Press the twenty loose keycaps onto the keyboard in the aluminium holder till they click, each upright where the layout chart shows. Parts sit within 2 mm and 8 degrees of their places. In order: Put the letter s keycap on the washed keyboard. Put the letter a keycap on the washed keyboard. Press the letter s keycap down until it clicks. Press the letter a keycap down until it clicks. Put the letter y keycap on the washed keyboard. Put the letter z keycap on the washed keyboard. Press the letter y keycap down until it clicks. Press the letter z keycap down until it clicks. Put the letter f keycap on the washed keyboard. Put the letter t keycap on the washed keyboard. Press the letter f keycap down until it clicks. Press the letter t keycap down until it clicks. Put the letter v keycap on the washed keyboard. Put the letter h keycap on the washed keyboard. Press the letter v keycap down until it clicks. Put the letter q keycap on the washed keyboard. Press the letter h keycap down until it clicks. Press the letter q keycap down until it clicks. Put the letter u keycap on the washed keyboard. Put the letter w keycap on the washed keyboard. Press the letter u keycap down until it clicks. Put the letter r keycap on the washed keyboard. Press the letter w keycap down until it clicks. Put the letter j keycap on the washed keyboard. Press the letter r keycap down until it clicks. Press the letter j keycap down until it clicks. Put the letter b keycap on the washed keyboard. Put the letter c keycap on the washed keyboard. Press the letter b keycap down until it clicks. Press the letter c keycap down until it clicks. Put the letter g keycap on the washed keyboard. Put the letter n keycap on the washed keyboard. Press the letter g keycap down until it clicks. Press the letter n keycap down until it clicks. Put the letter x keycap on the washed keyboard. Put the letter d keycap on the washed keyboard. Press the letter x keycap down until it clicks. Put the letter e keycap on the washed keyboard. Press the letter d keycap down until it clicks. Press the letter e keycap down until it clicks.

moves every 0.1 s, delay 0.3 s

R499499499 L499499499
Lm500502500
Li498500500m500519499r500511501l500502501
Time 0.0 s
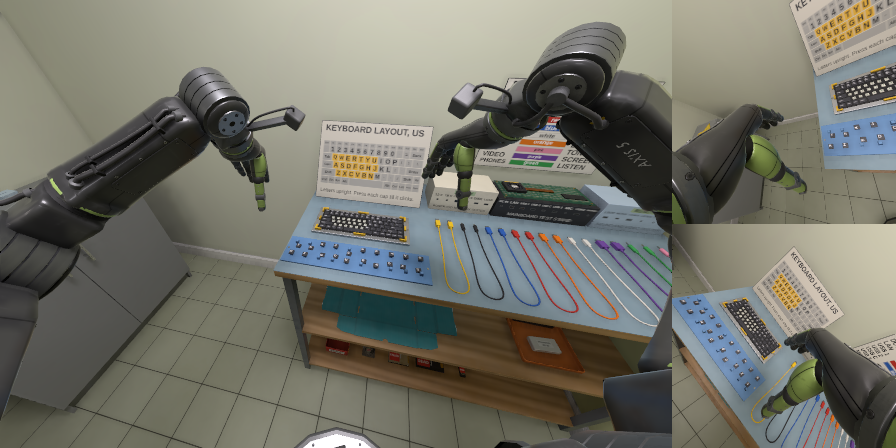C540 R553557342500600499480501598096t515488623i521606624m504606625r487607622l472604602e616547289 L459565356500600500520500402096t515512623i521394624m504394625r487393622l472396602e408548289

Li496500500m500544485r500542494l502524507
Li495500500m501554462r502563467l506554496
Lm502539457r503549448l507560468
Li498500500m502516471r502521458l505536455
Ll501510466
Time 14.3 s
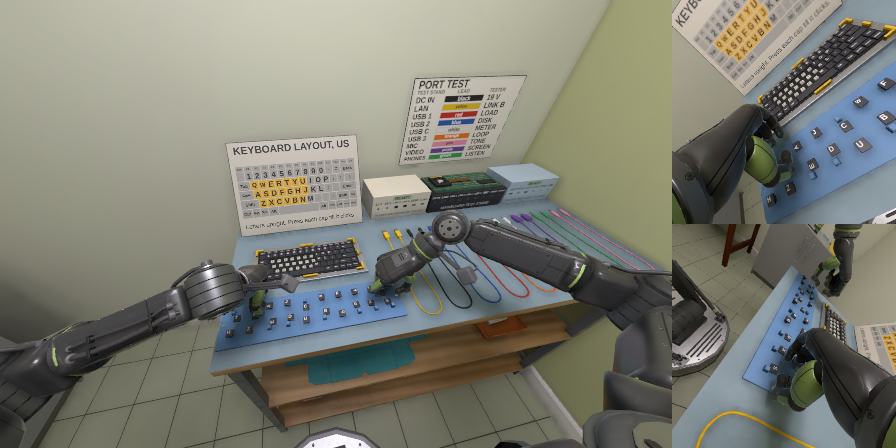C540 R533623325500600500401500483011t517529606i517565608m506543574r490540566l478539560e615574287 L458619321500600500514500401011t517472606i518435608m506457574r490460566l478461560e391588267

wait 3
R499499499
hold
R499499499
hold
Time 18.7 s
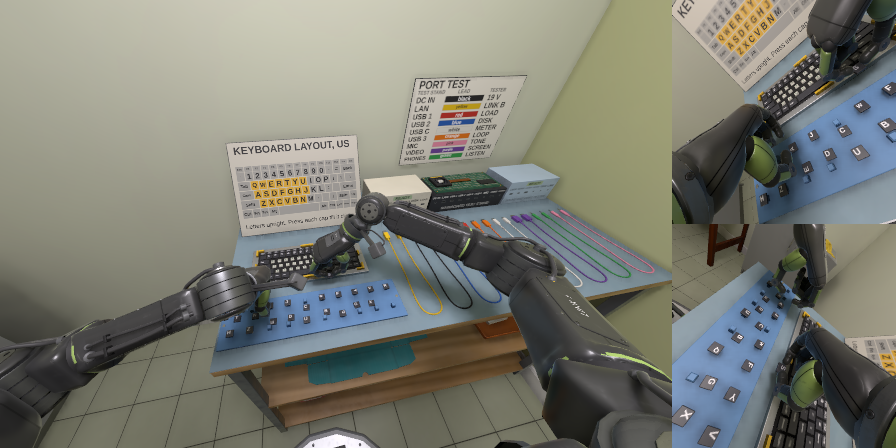C540 R492622340501600499401500483004t518533607i518559608m507545563r490542556l478541551e584580310 L459620321500600500519500402011t517472606i518435608m506457574r490460566l478461560e394589269

R457502515
R468502512
R479501508501499501500
R489501505
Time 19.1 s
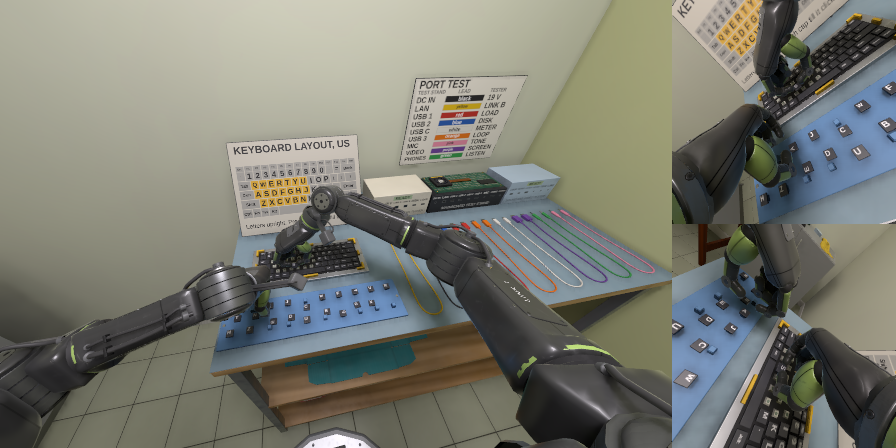C540 R469623349501600499402500481004t518533607i518559608m507545563r490542556l478541551e558579317 L459620321500600500519500402011t517472606i518435608m506457574r490460566l478461560e394589269

R496500502
hold
hold
hold
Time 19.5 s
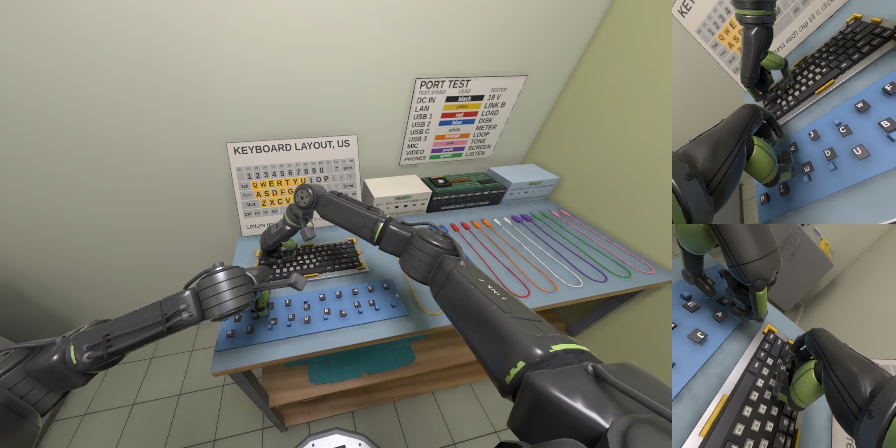C540 R460624352500600499402500480004t518533607i518559608m507545563r490542556l478541551e544578317 L459620321500600500519500402011t517472606i518435608m506457574r490460566l478461560e395589269

hold
hold
hold
R502500499
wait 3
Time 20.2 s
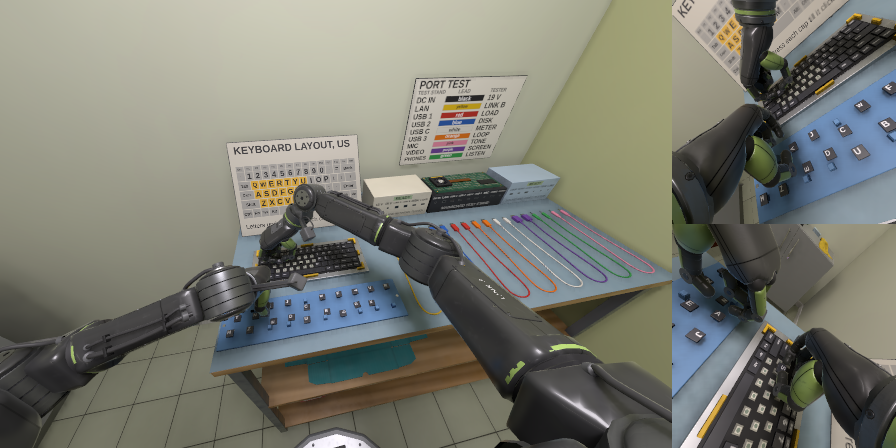C540 R460624352500600500402500480004t518533607i518559608m507545563r490542556l478541551e544578317 L459620321500600500519500402011t517472606i518435608m506457574r490460566l478461560e394589269

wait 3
R501502500500502500500 L500504500
R501505500500503500500 L500509500
R502505500 L500511500
R501502500t500505498i501495498r500501500 L500511499
R501501499t500502499i500498499 L501509499e498500498
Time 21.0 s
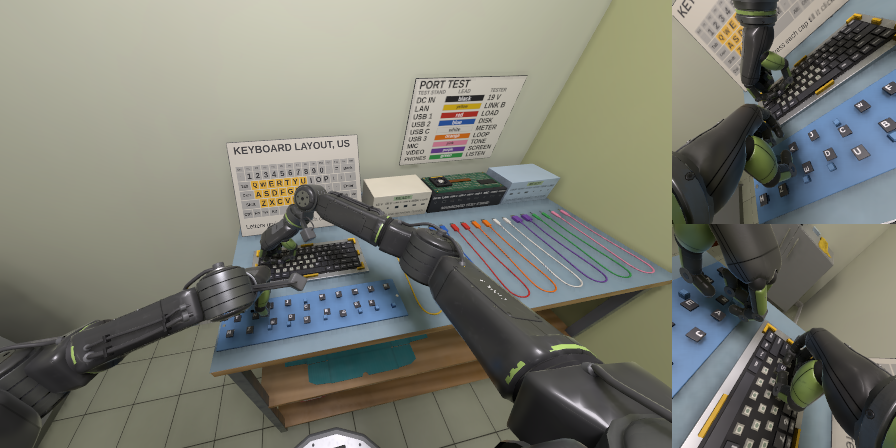C540 R460625353500600500402500482004t518533607i518559608m507545563r490542556l478541551e544578317 L459621321500600500519500402011t517472606i518435608m506457574r490460566l478461560e394590269

Rt500499500i500501500r500499500 L501506499t500495500i500505500e499499499
R501500499t500496500i499503500r500499500 L501503500
R501499500t500494500i499506500 Li500505500
R501496499t500494501i499508500m500499505r500500503l500500503 Lt500498500i501505500
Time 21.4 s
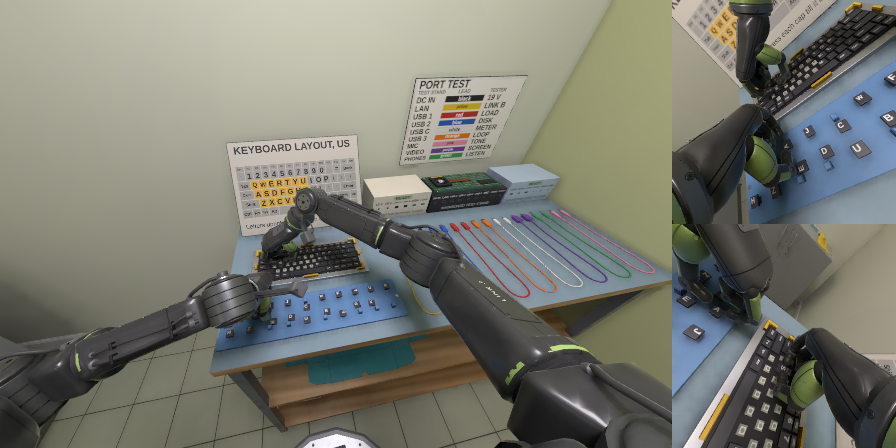C540 R460627353500600500401500483004t518533607i518559608m507545563r490543556l478541551e545579317 L459626321500600500519500402011t517472606i518435608m506457574r490460566l478461560e394591267

R500494499t499497500m500498507r500499504l500499503 Li501505500
Rm500498507r500499507l501498506 Lt500502500i500501499
R501497499t500500499m500500506 Lt500499499i500502498m500500499r500500499l501500499
R501498499m500500504r500499504l500500503 Lt501496498i501504497m500500497r500500497l501500497
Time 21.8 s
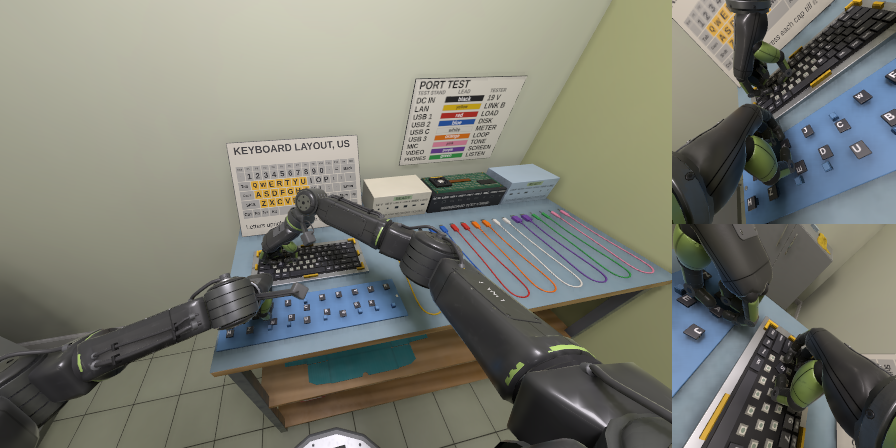C540 R460627353500600500401500483013t518527607i517565608m507545564r490542557l478541552e545579317 L459627321500600500519500402004t517467606i518440608m506457574r490460566l478461560e394592267

Rm500500503r500500502l500500502 Lt501495497i501505497
Rr500500502 Lt501494497i501507497m500500497r500500497l501500497
L500499499t500494497m500500497r500500497
R501499499501503500500l501500501 Lm500500497r500500497l500500498
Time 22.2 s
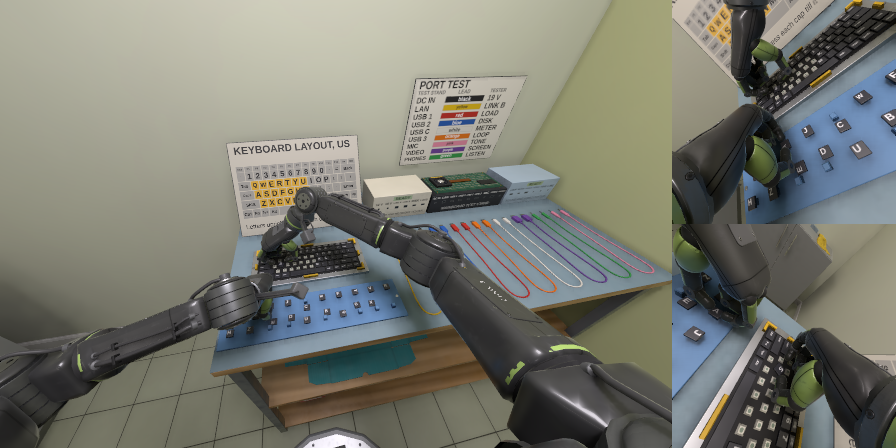C540 R460626353500600500401500483015t517526606i517568608m507543572r490540564l479539557e545579317 L459627321500600500519500402004t517468607i518441608m506457573r490460565l479461559e394592267

R501500499504517499500 Lm500500497r500500497l500500498
R500501498506531499500
R499501497506532501500e518507499 Lm500500497r500499497l500499498
R499501498503524502500
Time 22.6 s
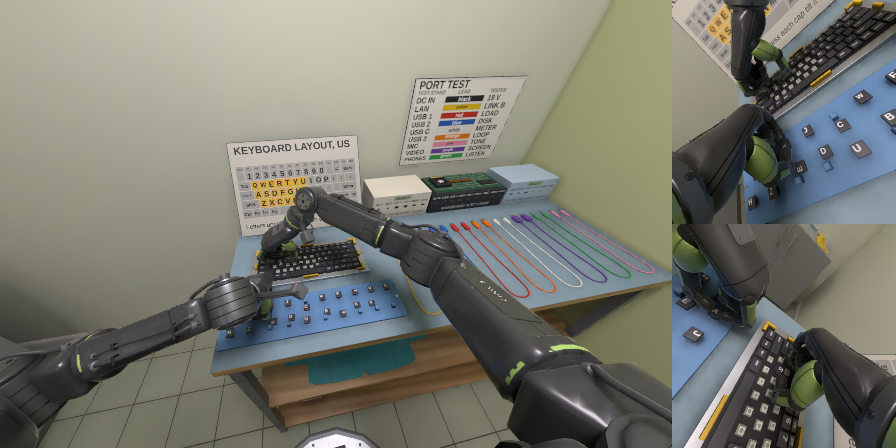C540 R460626353500600500401500485015t517526606i517568608m507543574r490540566l479539559e545579317 L459627321500600500519500402003t518468607i518441608m506457569r490460561l479461555e394592267

R499501500501515501500 Lm500500497l500499498
R499500500500507500500 Lm500499498r499499498l500499498
R498500499500501500500
R499499500500497500500
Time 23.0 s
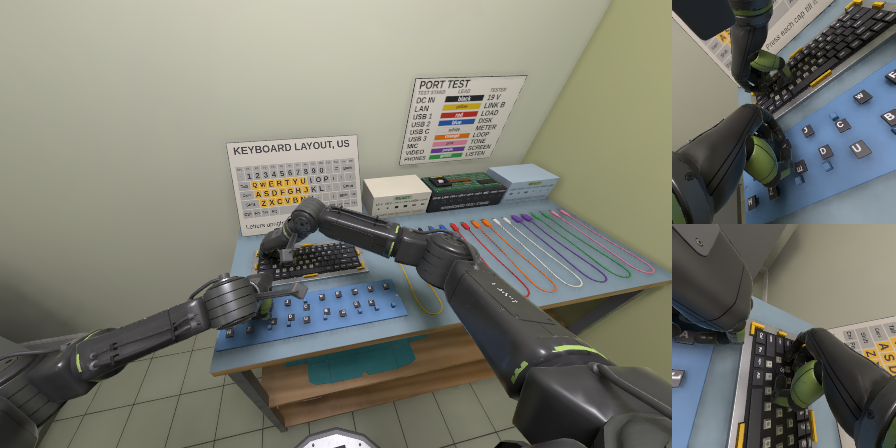C540 R460627353502600507404500526015t517526606i517568608m507543574r490540566l479539559e553581317 L459627321500600500519500402003t518467607i518441608m506457565r490459558l479460553e394591267

R499499499500491500500 Lm500499499r500498499
R499499497500481500500
R500499497500476500500e492495502
R500498498500478500500
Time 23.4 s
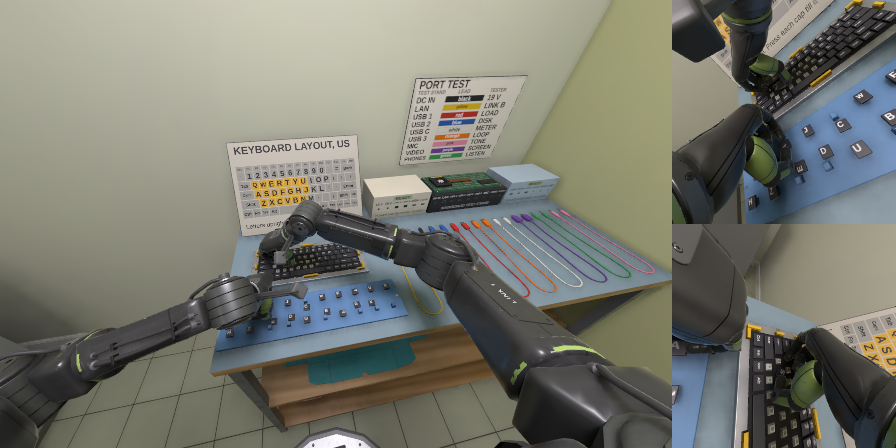C540 R459627353502600507405500530015t517526606i517568608m507543574r490540566l479539559e552581316 L459627321500600500519500402004t518467607i518441608m506456563r490459556l478459551e394591267

R500498497500484500500i500499499
R501499498500492500500
hold
R503499499
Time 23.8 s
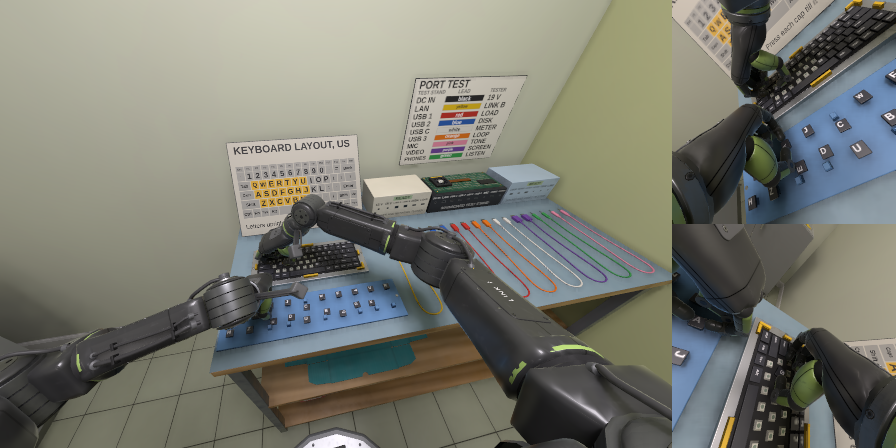C540 R458627352500600507400500500015t517526606i517568608m507543574r490540566l479539559e549580317 L459627321500600500519500402004t518467607i518441608m506455563r490457556l478459551e394591267

R505497500498498500500
R507495501494493499500
R505495501494491499500
R502496499497494500500
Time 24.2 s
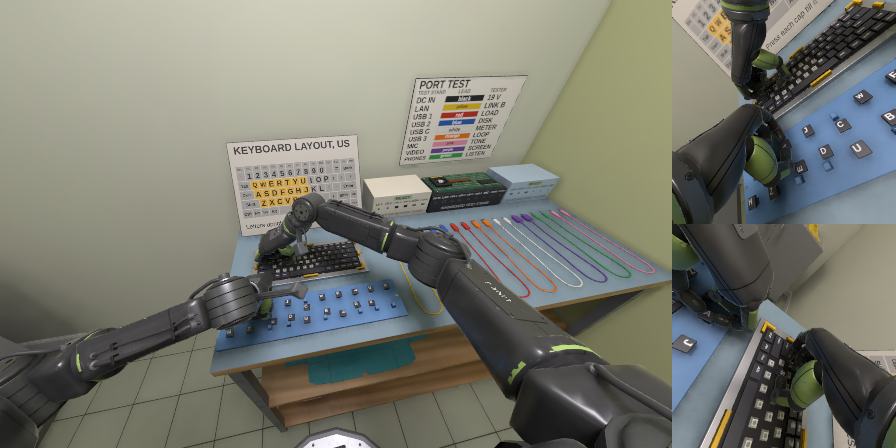C540 R459627352500600507400500493014t517526606i517567607m507543574r490540566l479539559e549580317 L459627321500600500519500402004t518467607i518441608m506455563r490457556l478459551e394591267

hold
R501499499
hold
hold
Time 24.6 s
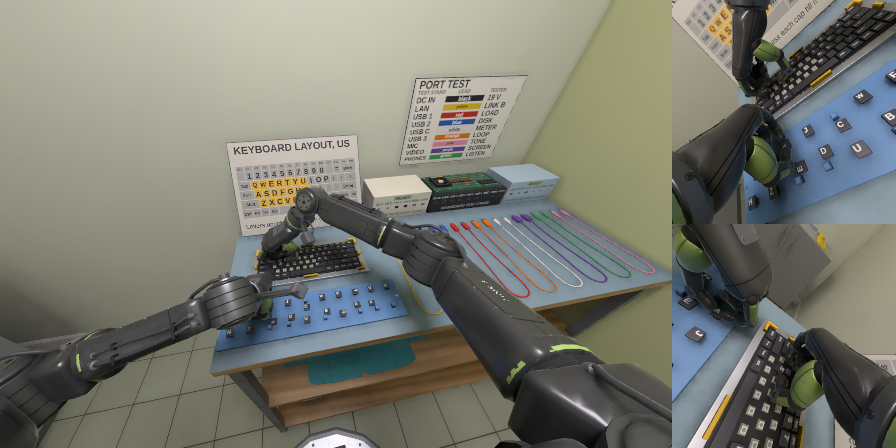C540 R461626352500600500401500483014t517526606i517567607m507543574r490540566l479539559e546579317 L459627321500600500519500402004t518467607i518441608m506455563r490457556l478459551e394591267

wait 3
R500500500503517499500
R498501499506533499500
R498500498506532501500e517510497
R499501500503523502500
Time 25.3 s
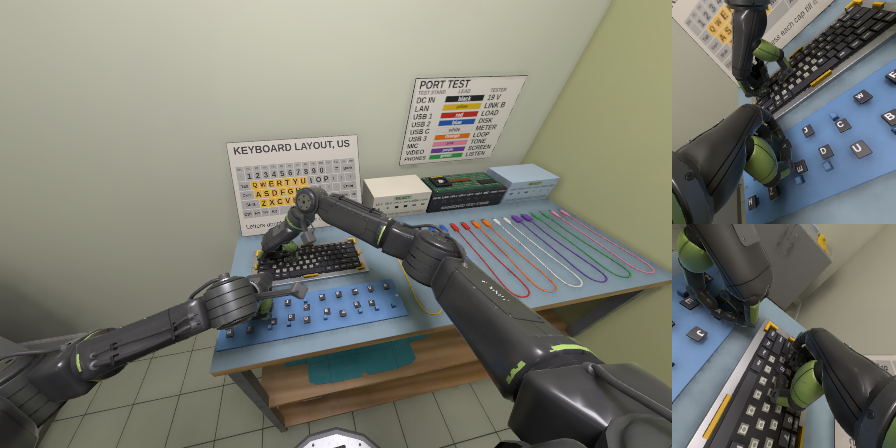C540 R461626352500600501401501487014t517526606i517567607m507543574r490540566l479539559e546579317 L459627321500600500519500402004t518467607i518441608m506455563r490457556l478459551e394591267

R499502501501514501500
R499501500500506500500
R498500499500500500500
R499499500500497500500
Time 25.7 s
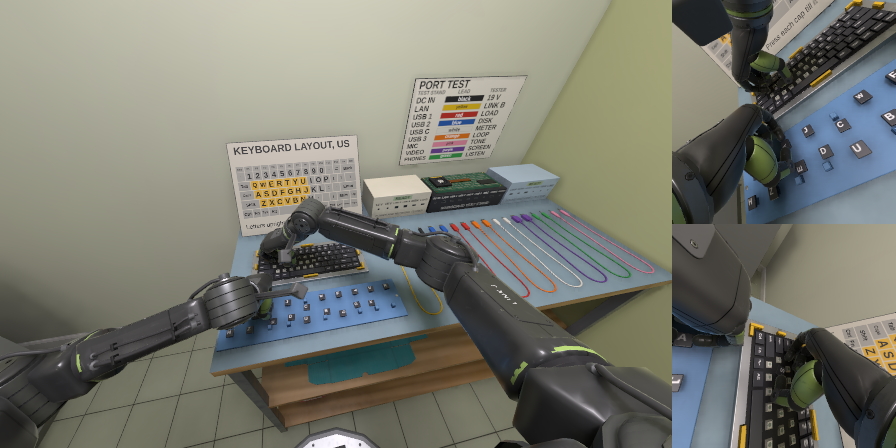C540 R460627353502600507404500528014t517526606i517567607m507543574r490540566l479539559e552582316 L459627321500600500519500402004t518467607i518441608m506455563r490457556l478459551e394592267

R499498499500490500500
R499499497500481500500e495494502
R500499497500477500500
R500498498500479500500
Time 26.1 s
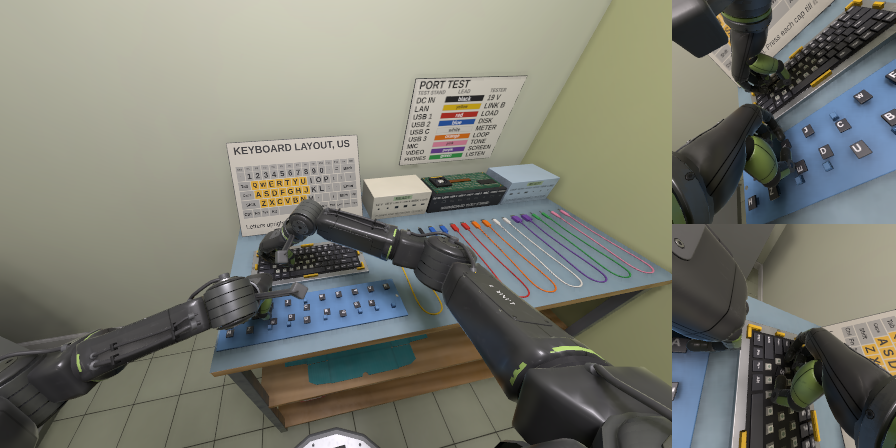C540 R459627353502600507404500527014t517526606i517567607m507543574r490540566l479539559e552582316 L459627321500600500519500402004t518467607i518441608m506455563r490457556l478459551e394592267

R500498497500485500500
hold
R502499499
R504499500
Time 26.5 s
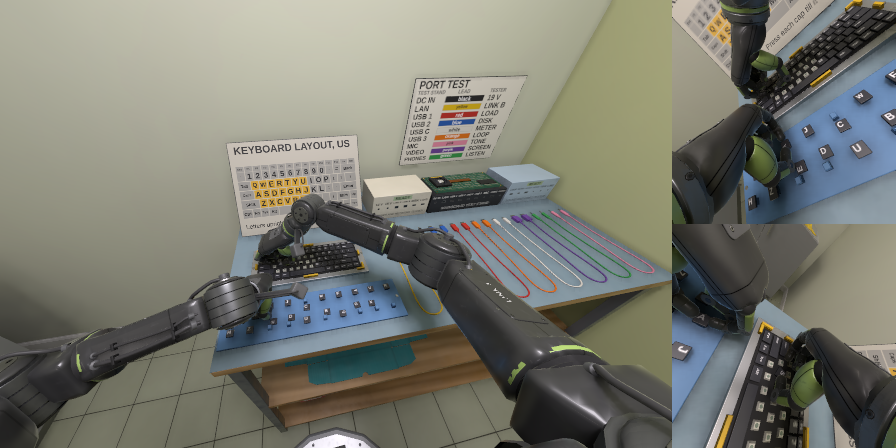C540 R458627352500600507400500496014t517526606i517567607m507543574r490540566l479539559e549580317 L459627321500600500519500402004t518467607i518441608m506455563r490457556l478459551e394591267

R505498500498497500500
R507495501494492499500
R505494500494491499500
R502496499497495500500
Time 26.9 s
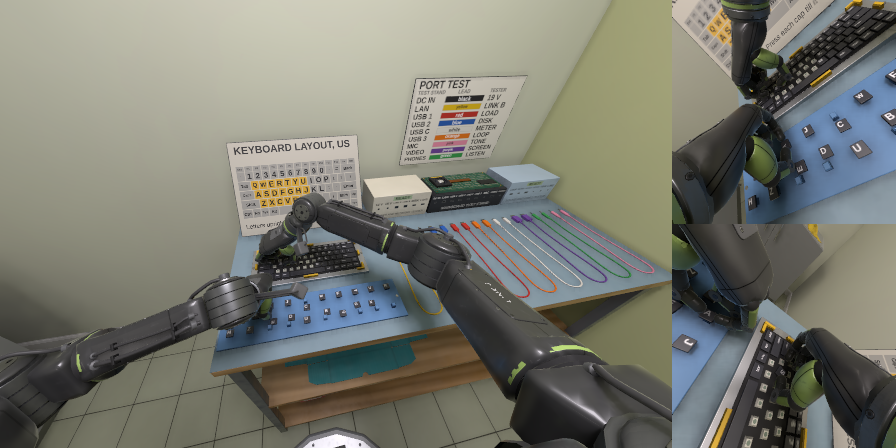C540 R459627352500600507400500493014t517526606i517567607m507543574r490540566l479539559e549580317 L459627321500600500519500402004t518467607i518441608m506455563r490457556l478459551e394591267

hold
hold
hold
hold
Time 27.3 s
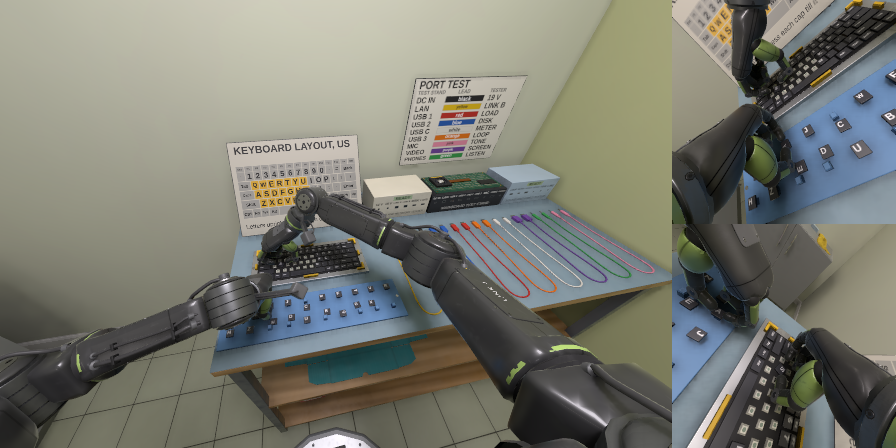C540 R461626352500600500401500483014t517526606i517567607m507543574r490540566l479539559e546579317 L459627321500600500519500402004t518467607i518441608m506455563r490457556l478459551e394591267

hold
R500500500503517499500
R499501500506533499500
R499501499506532501500
R498502499503523502500
R498503500501514501500
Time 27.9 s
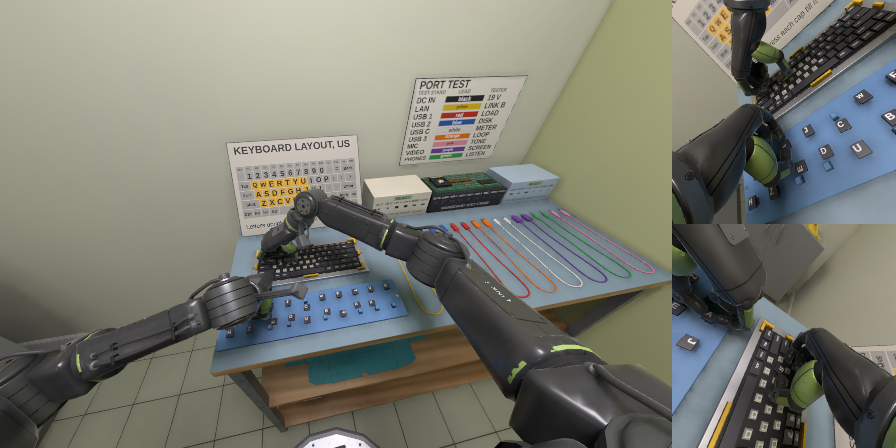C540 R461626352502600503400502501014t517526606i517567607m507543574r490540566l479539559e548579317 L459627321500600500519500402004t518467607i518441608m506455563r490457556l478459551e394591267

R499501500500506500500
R498499499500500500500
R498499499500497500500
R499499499500490500500
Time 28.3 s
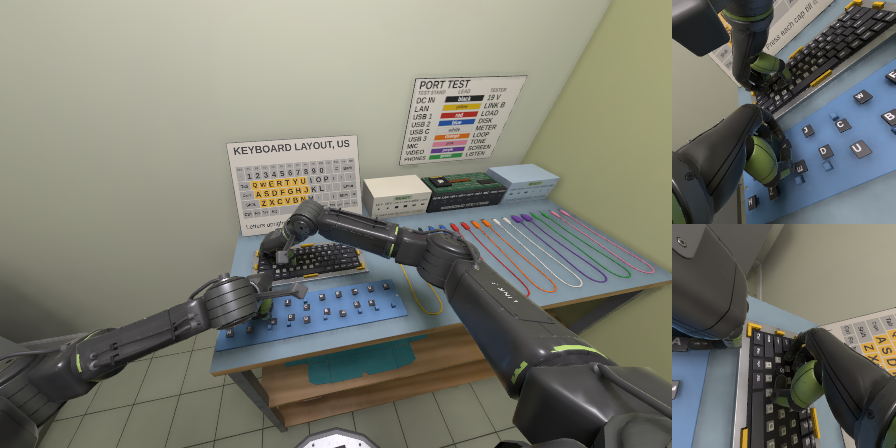C540 R459627353502600507405500531014t517526606i517567607m507543574r490540566l479539559e553580317 L459627321500600500519500402004t518467607i518441608m506455563r490457556l478459551e394591267

R500499498500481500500
R500498497500477500500
R500498497500479500500
R500499497500485500500
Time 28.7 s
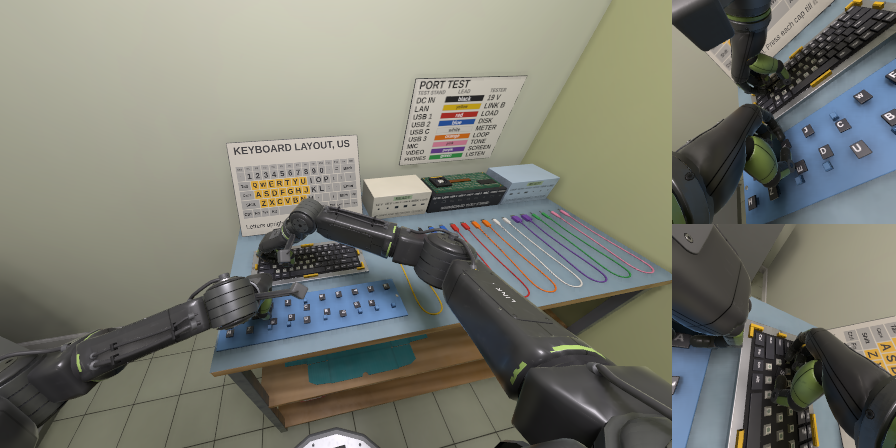C540 R459627353501600507402500520014t517526606i517567607m507543574r490540566l479539559e551580317 L459627321500600500519500402004t518467607i518441608m506455563r490457556l478459551e394591267

hold
R502499499
R504498500
R505497500498497499500
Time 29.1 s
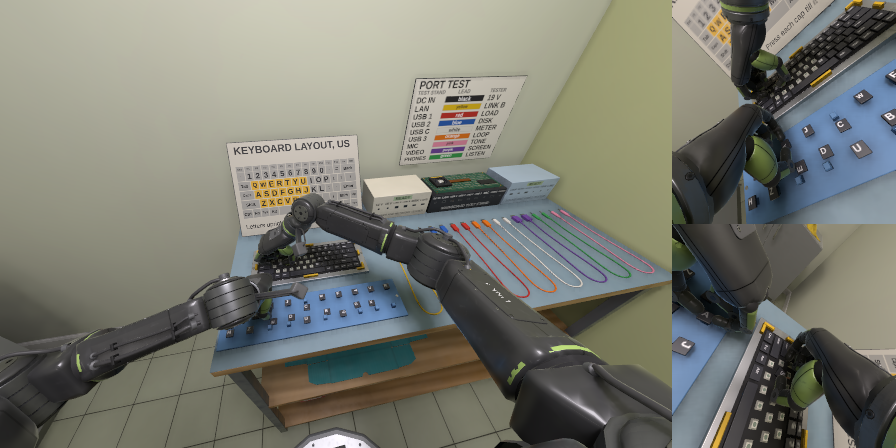C540 R458627352499600507400500493014t517526606i517567607m507543574r490540566l479539559e548580317 L459627321500600500519500402004t518467607i518441608m506455563r490457556l478459551e394591267

R507495501494492499500
R505494500494491500500
R503496500497495500500 Lt499494496
hold
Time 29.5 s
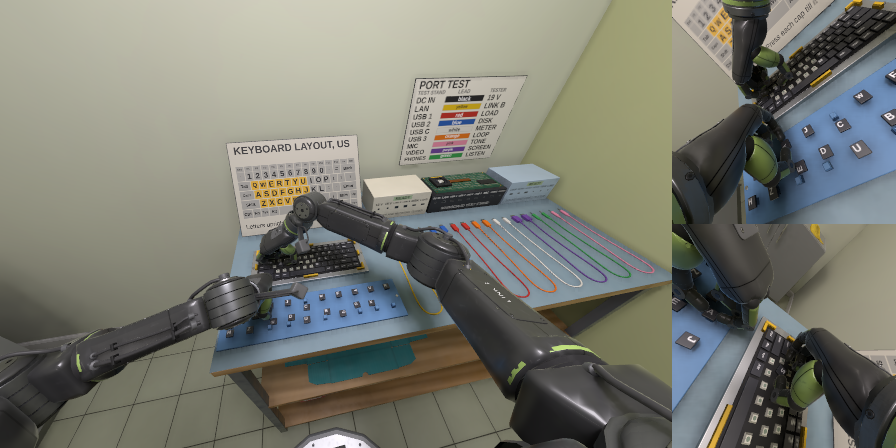C540 R460627352500600504401501490014t517526606i517567607m507543574r490540566l479539559e548580317 L459627321500600500519500402004t518467607i518441608m506455563r490457556l478459551e394591267

hold
hold
hold
hold
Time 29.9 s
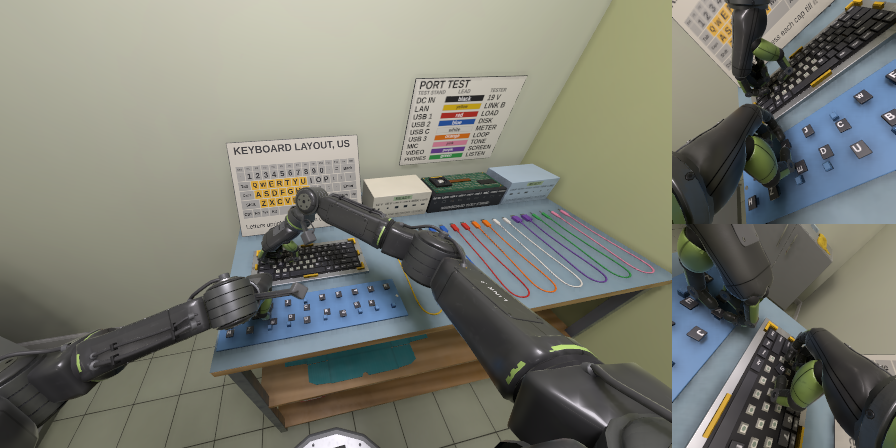C540 R461626352500600500401500483014t517526606i517567607m507543574r490540566l479539559e546579317 L459627321500600500519500402004t517467607i518441608m506455563r490457556l478459551e394591267

hold
R500500499503516500500
R498501499506533500500
R498501498506532501500
R498502499503523501500
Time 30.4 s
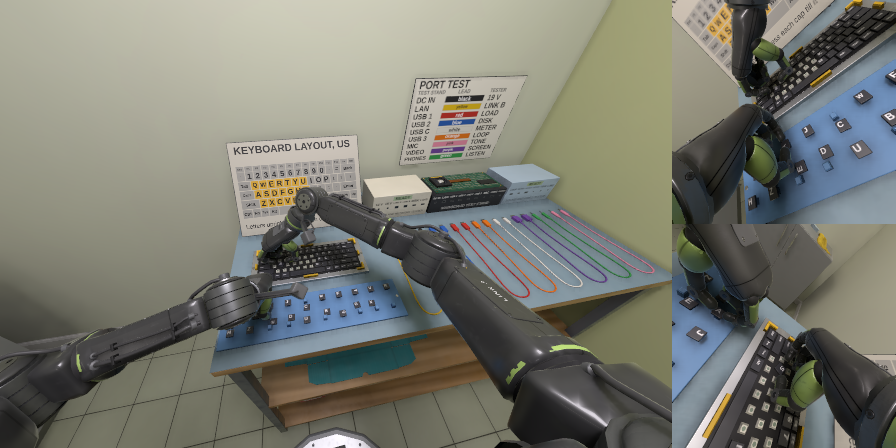C540 R461626352500600501401501487014t517526606i517567607m507543574r490540566l479539559e546579317 L459627321500600500519500402004t517467607i518441608m506455563r490457556l478459551e394592267

R499503500501514500500
R499502500500506500500
R498500499500500500500
R498499500500497500500
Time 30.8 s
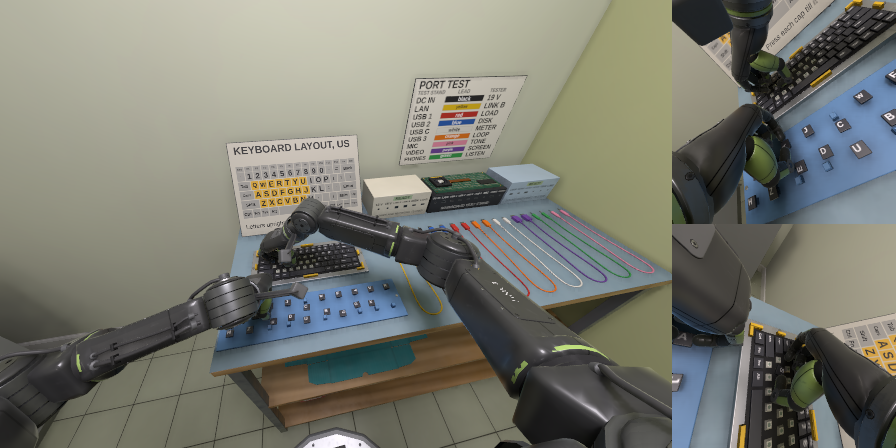C540 R460627353502600507404500528014t517526606i517567607m507543574r490540566l479539559e553580317 L459627321500600500519500402004t517467606i518441609m506455563r490457556l478459551e394592267

R498498499500490500500
R499498498500481500500
R500498497500477500500
R500499497500479500500
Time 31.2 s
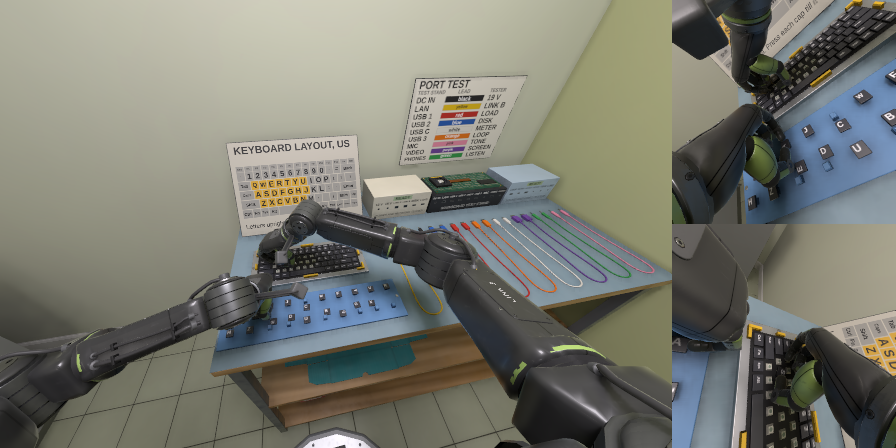C540 R459627353502600507404500527014t517526606i517567607m507543574r490540566l479539559e552580317 L459627321500600500519500402004t517467606i518441609m506455563r490457556l478459551e394592267

R500499497500486500500t500501500
R500499498500494500500
R501498499
R503498499t500501500
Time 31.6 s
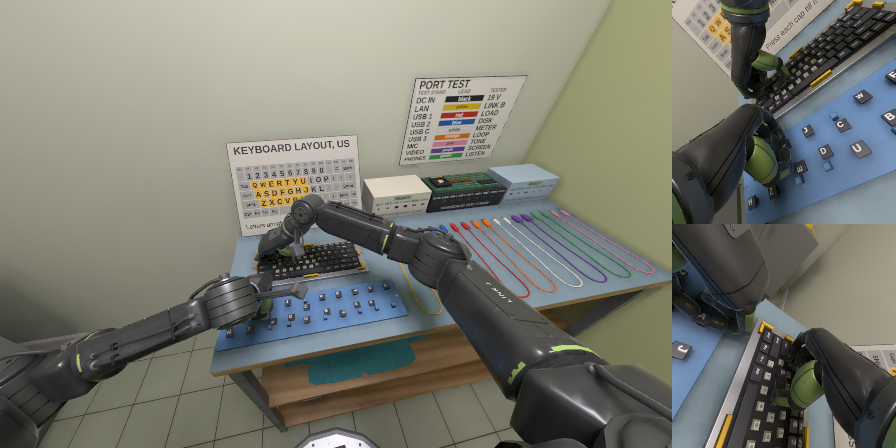C540 R458627352500600507400500496015t517526606i517567607m507543574r490540566l479539559e549580317 L459627321500600500519500402004t517467606i518441609m506455563r490457556l478459551e394592267

R506496500498497500500
R508495501494492499500
R506495500494491499500 Lt501495497i502508495
R502496499497495500500
